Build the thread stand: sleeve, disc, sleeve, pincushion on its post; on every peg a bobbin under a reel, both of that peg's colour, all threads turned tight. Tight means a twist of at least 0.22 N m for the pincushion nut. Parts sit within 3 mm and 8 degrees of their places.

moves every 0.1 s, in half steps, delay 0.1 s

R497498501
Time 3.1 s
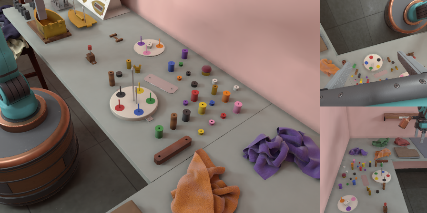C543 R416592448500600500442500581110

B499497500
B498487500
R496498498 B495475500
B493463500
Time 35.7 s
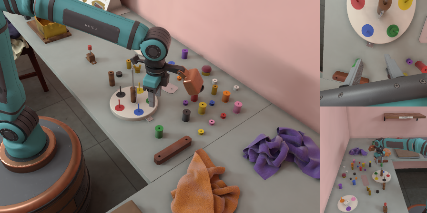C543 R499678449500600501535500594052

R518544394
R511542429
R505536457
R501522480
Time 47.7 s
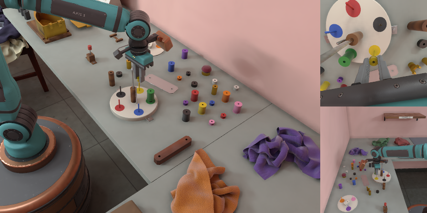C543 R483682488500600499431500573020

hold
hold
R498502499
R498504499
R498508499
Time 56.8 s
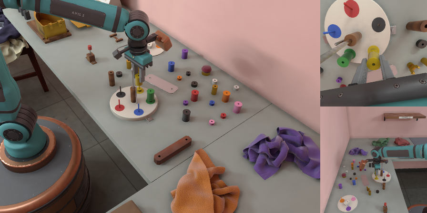C543 R482683488500600500431500573028

R498528499
R498514499
hold
R497500501
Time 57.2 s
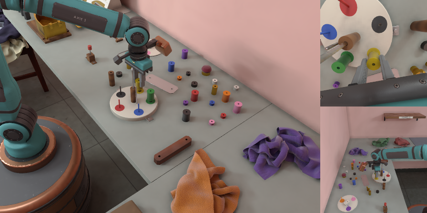C543 R482688488500600500431500573028

hold
hold
R497496501500498500524
hold
hold
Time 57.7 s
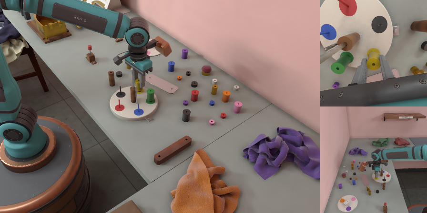C543 R482688488500600500431500573036

R497494501500500500500
R498486499
R499474502500500500490
R506460506
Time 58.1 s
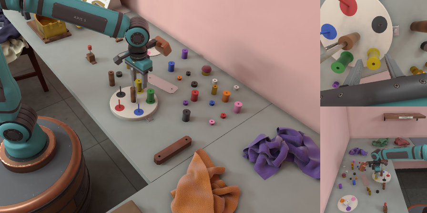C543 R482688488500600500431500572052

R516450513500498500500
R543452530500490500500
R571462546500478500500
R599474566500460500500
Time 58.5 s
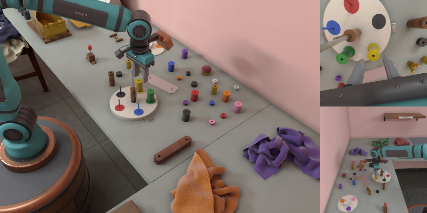C543 R485681490500600500430500571042

R615484577500446500500
R625490584500436500500
R629496586500432500500
R629506586501430498500
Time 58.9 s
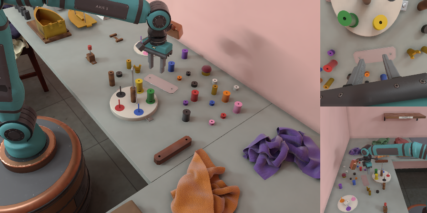C543 R502678501500600500414500551042

R627516585501430498500
R620532581501434498500
R610548574500438500500
R585564558500452500500
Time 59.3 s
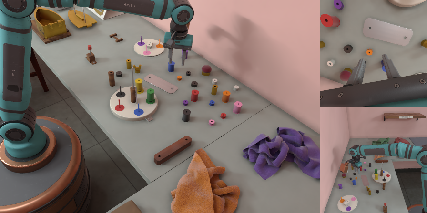C543 R523680515500600500401500514042

R558570540500466500500
R531560523501482498500
R514544512
R504524505
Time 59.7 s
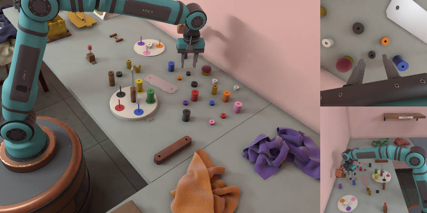C543 R535691523500600500400500492042

hold
hold
hold
hold
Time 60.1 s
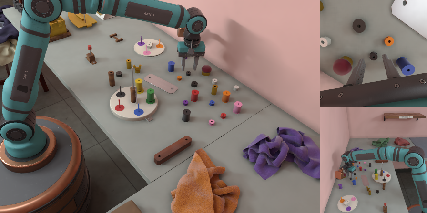C543 R536694523500600500400500491042

R498504499
R498512499
R498522499
R497528501
R497526501
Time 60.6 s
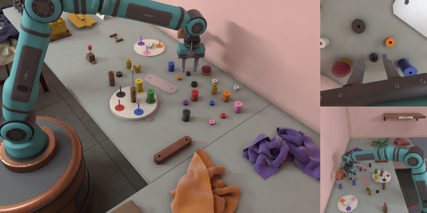C543 R536697523500600500400500491042

R497518501
R497510501
R497502501500498500460
R497500501500498500460
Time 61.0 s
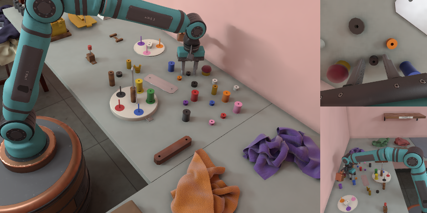C543 R536700523500600500400500491042

R498500499500500500461
hold
hold
hold
R497496501
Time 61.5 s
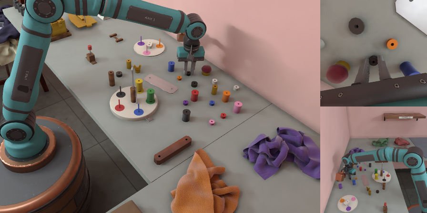C543 R536700523500600500400500490020

R497486501
R496470500
R489440494500498500500
R477414488500496500500
R452396475500492500500
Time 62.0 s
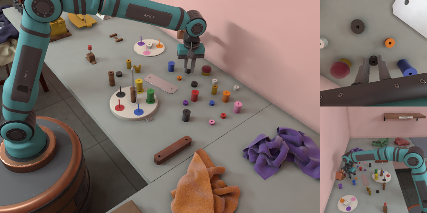C543 R535695523500600500401500490020

R427392459500488500500
R400408445500484500500
R382428433500482500500
R368454428500480500500
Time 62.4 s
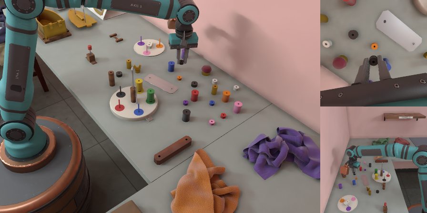C543 R524680516500600500401500483020

R364472424500480500500
R360486422499480502500
R359496421497480501500
R359502421497480501500
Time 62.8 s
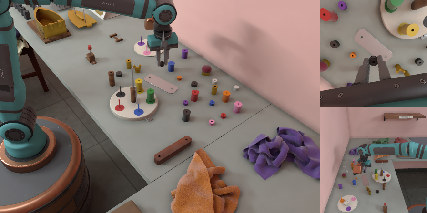C543 R502675504500600501404501472020

R359506421499480502500
R362510423499480502500
R367514425499482502500
R382520436
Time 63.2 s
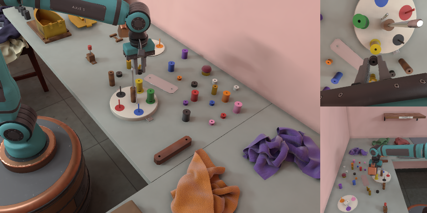C543 R480677491500600500408500461020

R402526446500492500500
R431528464
R458524478
R479516489
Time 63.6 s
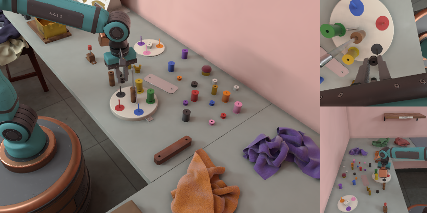C543 R466681483500600501410501457020

hold
hold
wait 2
R498502499
R498504499
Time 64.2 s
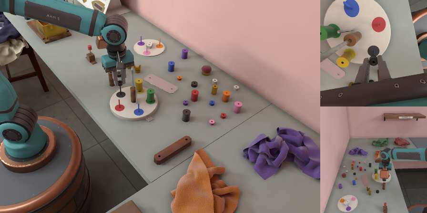C543 R464683482500600500410500457020

R498508499
R497510501
R497512501
R497516501
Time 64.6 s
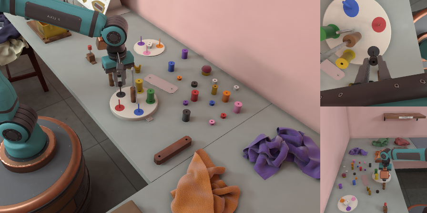C543 R464684482500600500410500457020

R498526499
R498538499
R500546500
R497548501
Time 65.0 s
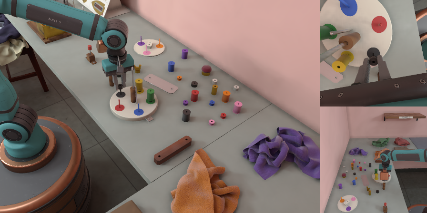C543 R464688482500600500410500457020

R497538501
R497526501
R498514499
hold
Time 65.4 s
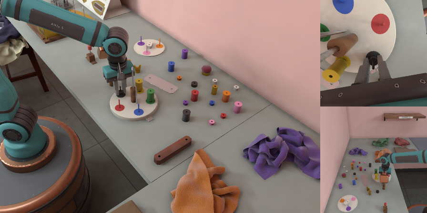C543 R464695482500600500410500457020

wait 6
R500500500
hold
hold
R497498501500500500522
hold
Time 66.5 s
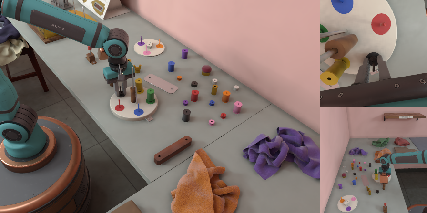C543 R464696482500600500410500457020

hold
R498494499
R498484499
R498466499500500500510
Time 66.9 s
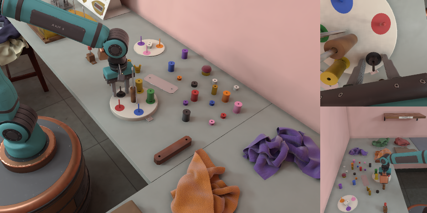C543 R464696482500600500410500457042

R500434500
R504404502
R517388507
R537390515
